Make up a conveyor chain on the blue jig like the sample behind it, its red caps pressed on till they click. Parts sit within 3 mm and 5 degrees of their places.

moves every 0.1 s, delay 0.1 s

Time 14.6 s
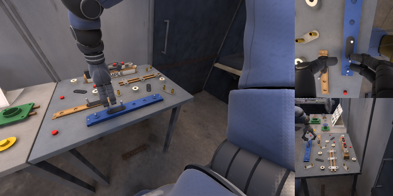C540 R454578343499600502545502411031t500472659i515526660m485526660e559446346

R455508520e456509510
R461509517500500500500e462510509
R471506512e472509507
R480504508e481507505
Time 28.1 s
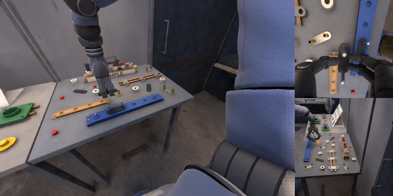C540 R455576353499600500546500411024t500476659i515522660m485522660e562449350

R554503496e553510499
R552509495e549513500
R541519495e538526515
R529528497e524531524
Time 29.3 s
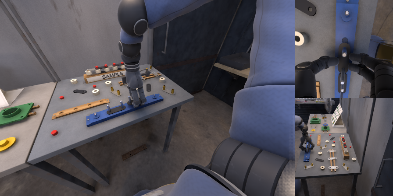C540 R486590351500600500545500411024t500476659i515522660m485522660e590464359

R511503503501500501500
R509505503
R504506501t500509495i500494498
R500506500
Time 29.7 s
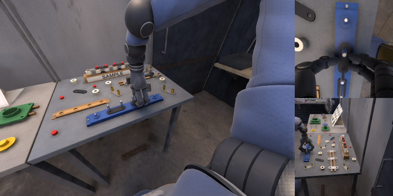C540 R491592353499600501546501411024t500476659i515522660m485522660e595467359

R499503499e500501501
hold
hold
R500500499
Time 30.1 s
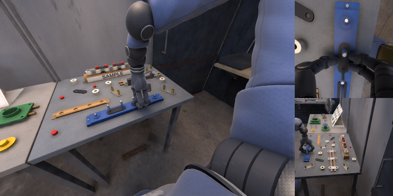C540 R491593353499600501546501411024t500476659i515522660m485522660e595467360

Rt500507496i500496498m500495498
Rt500502499i500498500m500498500
Rt500499500i500501500m500501500
Rt500498500i500502500m500502500
Rt500496500i500504500m500504500
Rt500495500i500505500m500505500
hold
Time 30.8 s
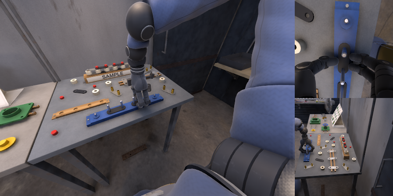C540 R491594353499600501546501411028t500474659i515524660m485524660e595467360

Ri500503500
Ri500502500m500501500
hold
hold
R500492499i500500501
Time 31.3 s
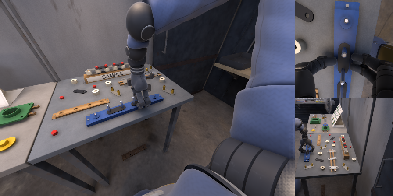C540 R491594353499600501546501411035t500470659i515528660m485527660e595467360

R500483499
R500471500i500499500
R500464505500499500500t500501500e515504497
R502467520500497500500e515509501
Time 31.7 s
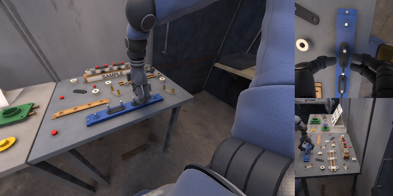C540 R491585354499600501546502411035t500470659i515528660m485527660e597465357

R505476537500496500500e511506500
R505484547500495499500e507505501
R506492550501494499500e502506504
R506499550501494499500e500506506
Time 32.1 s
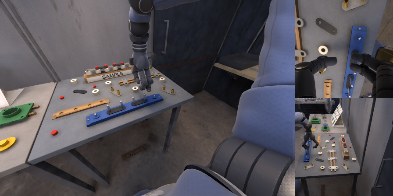C540 R493575371499600500552501414034t500471659i515528660m485528660e602468357

R506501551501494499500e497506508
R506504552501494499500e495507509
R506506552501494500500e493507509
R506506552502494500500
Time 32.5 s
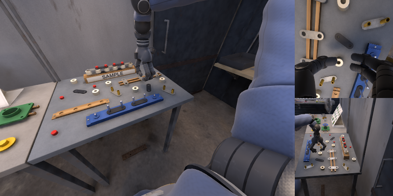C540 R496577393499600499559500420034t500471659i515528660m485528660e601470360

R506506551502494499500
R506508552501494499500
R506509551501494500500e486507512
R506509552502494500500
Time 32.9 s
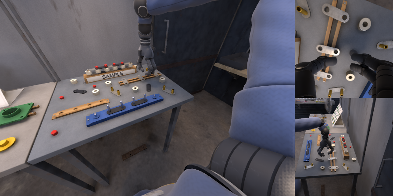C540 R498580416499600499567500425034t500471659i515528660m485528660e596473364

R506508551502494499500
R506508551502494499500
R506508551502494500500e477508513
R507508551501494500500
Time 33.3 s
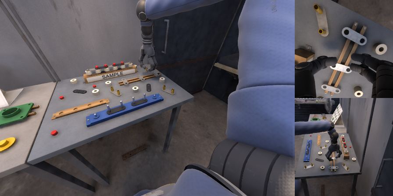C540 R501584439499600499573500432034t500471659i515528660m485528660e588476369

R506507550502494500500e476516519
R505507547502494499500e478523521
R505506542501495499500
R503503530501496500500
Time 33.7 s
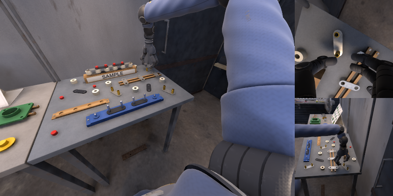C540 R504587460499600499579500439034t500471659i515528660m485528660e578481376

R502500520502497500500
R502500508
R500499502
hold
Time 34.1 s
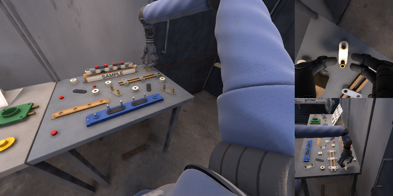C540 R505588468499600500581500442034t500471659i515528660m485528660e572484379

hold
R499505499
R499512499
R499517500500500499500
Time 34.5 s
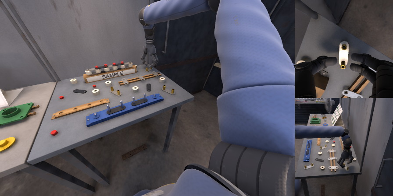C540 R505589468499600500581501441034t500471659i515528660m485528660e572484379

R499519500
R499515499
R500509498
R500503498
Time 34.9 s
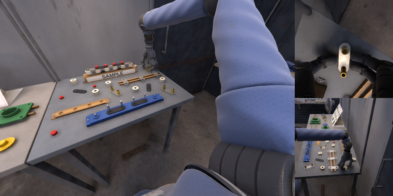C540 R505597469500600500581500441034t500471659i515528660m485528660e572488381

hold
hold
Rt500505500i500495500m500495500
hold
Ri500495500m500495500
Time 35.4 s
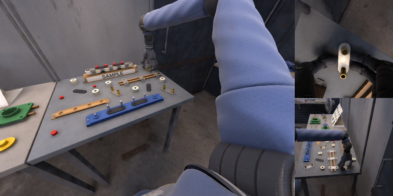C540 R505598469500600500581500442030t500473659i515526660m485526660e573489382

Rt500503500i500495500m500495500
Ri500495500m500495500
Rt500499499i500499500m500499500
Rt500502497i500497498m500498498
Rt500506496i500496497m500496497
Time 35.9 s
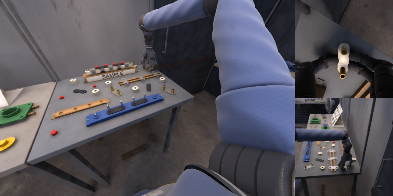C540 R505598469500600500581500442025t500475659i515521661m485521660e573489382

Rt500507496i500495497m500495497
Rt500509497i500493498m500494498
hold
R500497499t500509496
R500495499i500493497m500493497
R499492499
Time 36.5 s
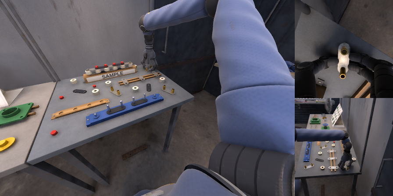C540 R505598469500600500581500442024t500475659i515522661m485522660e573489382

R497488493
R493486483500501500500
R487484470500503500500
R482485459500504500500
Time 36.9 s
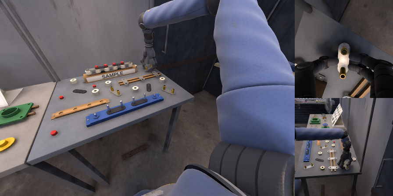C540 R503594465500600500581500441024t500475659i515522661m485522660e574487380

R479487452500504500500e511490492
R478488449500505500500e509490492
R477489448499505500500e507493494
R477489449499505500500e506496496
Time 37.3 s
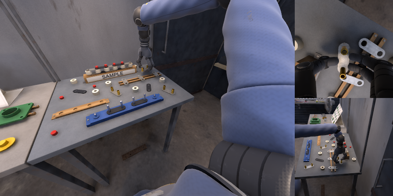C540 R495589446500600501577501436024t500475659i515522661m485522660e579481376

R477490449499505500500e504495496
R478490449499505500500e502495496
R477490448499505500500e500495496
R477491448498505501500e498495497
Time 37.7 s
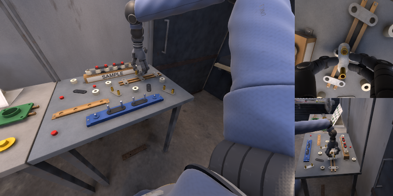C540 R486586425501600502572501430024t500475659i515522661m485522660e582478373

R477491448498505501500
R477491448499505500500
R477492448499505500500
R476492449499505500500
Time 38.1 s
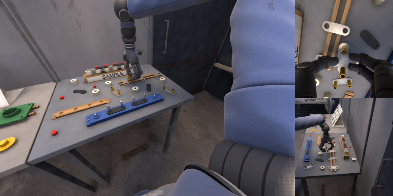C540 R476583402500600501566501425024t500475659i515522661m485522660e580475371

R477492449499505500500e486493497
R477492448499505500500e485492497
R477493448499505500500e483493498
R476494449498505501500e481494499
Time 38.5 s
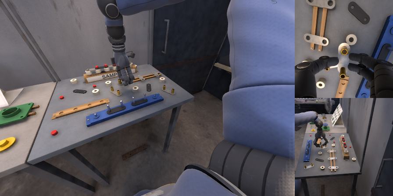C540 R466580380501600502560501420024t500475659i515522661m485522660e574471369

R476495448498505501500e480495499
R477495448499505500500e477495498
R477496448499505500500e474495498
R476496448499504500500e473495498
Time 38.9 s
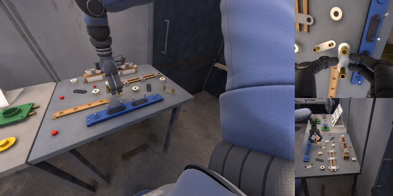C540 R457578358500600501554501416024t500475659i515522661m485522660e564467368

R477498449499504500500e471495498
R479500454499505500500e473497498
R482501462499504501500e477499499
R487501473e484501501
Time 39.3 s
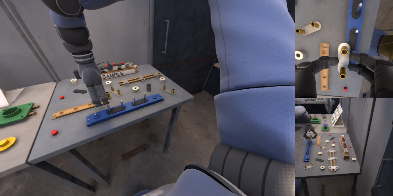C540 R448578338501600501547501412024t500475659i515522661m485522660e551463365

R493501483498501500500e491502502
Re497503502
R498499497
hold
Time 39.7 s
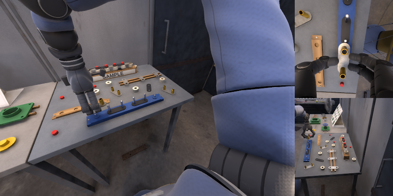C540 R445579330500600500545500411024t500475659i515522661m485522660e546463365

hold
hold
R506500502
R512502504
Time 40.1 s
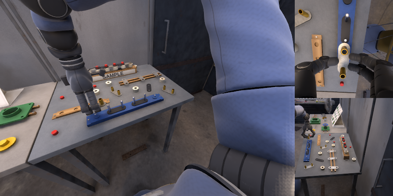C540 R445579330500600500546500411024t500475659i515522661m485522660e546463365

R512506504
R507510502
R503514500
R500515499501500500500
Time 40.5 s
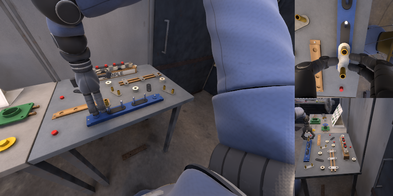C540 R449583332500600500546500411024t500475659i515522660m485522660e550466367

R500515499
R500515499
R499514499e496508506
R499512499e496506505
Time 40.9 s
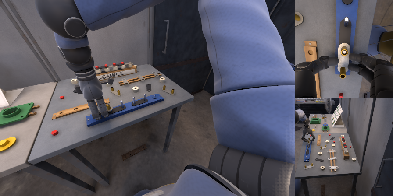C540 R449590332500600500546500411024t500475659i515522661m485522660e547469370

R499507499t500508497i500492496e498504504
hold
hold
hold
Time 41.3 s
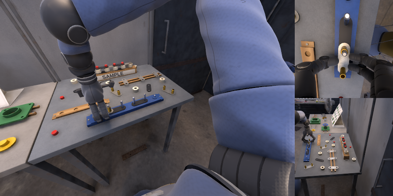C540 R449593332500600500546500411024t500475659i515522660m485522660e546471371

Rt500504498i500496498m500496498
Rt500500499i500499500m500499500
Rt500498500i500502500m500502500
Rt500497500i500503500m500503500
Rt500495500i500505500m500505500
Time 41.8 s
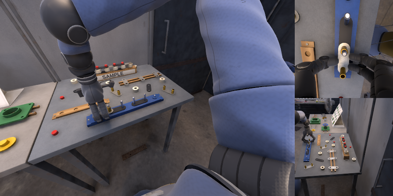C540 R449593332500600500546500411025t500475659i515522660m485522660e546471371

Ri500505500m500505500
R500499498t500498500m500503500
hold
hold
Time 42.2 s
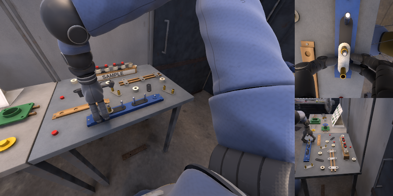C540 R449593332500600500546500411034t500471659i515527661m485527660e546471371

hold
R500495499
R500489499
R500479501500502500500
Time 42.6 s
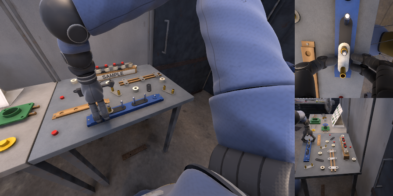C540 R449592332500600500546500411035t500471659i515528661m485527660e546470371

R500470503500504500500
R500469513500509500500e516490491
R500477526500517500500e517496496
R501488537500524500500e515504503
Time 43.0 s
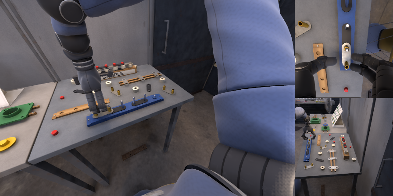C540 R449580336500600500536500407035t500471659i515528661m485527660e551466368

R501500542500528500500e511511509
R501508543500528499500e507515512
R501512543501528499500e506514511
R501513541501528500500e504502502
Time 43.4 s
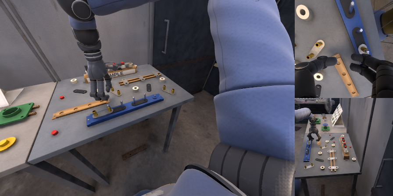C540 R450581355500600499495499400035t500471659i515528661m485527660e557470371

R502513541501528500500e504502501
R501511539501526500500e503509507
R501510536501524500500
R501505529501519500500
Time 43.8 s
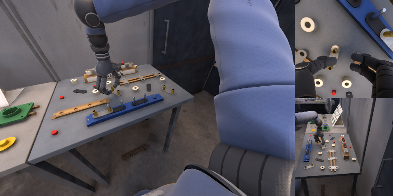C540 R450587373500600499456499410035t500471659i515528661m485527660e558472373

R501502520501514500500
R500500510502508500500
R499499504
hold
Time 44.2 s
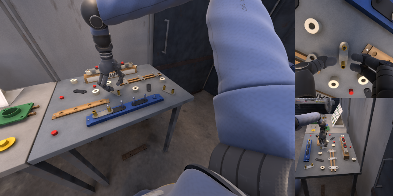C540 R451588381500600500440500420035t500471659i515528661m485527660e558476375

hold
R500499498500500500500
R500502498
R499508499
R499515499
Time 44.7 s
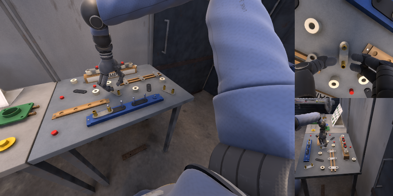C540 R451589381500600500440500420035t500471659i515528661m485527660e558476375

R499519499500499500500e497510507
R499518499e498509506
R499512499
R500506499
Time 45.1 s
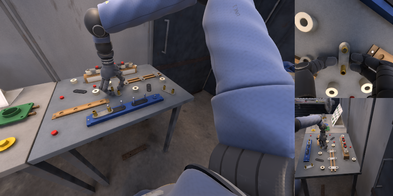C540 R450596381500600500441500419035t500471659i515528661m485527660e557480378

hold
hold
hold
Rt500507500i500494500m500495500
hold
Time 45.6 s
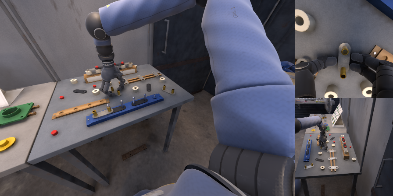C540 R451598382500600500441500419035t500471659i515528661m485527660e557481378

Rm500495500
Rt500503500i500494500m500495500
Rt500498499i500499499m500499499
Rt500501498i500497498m500497498
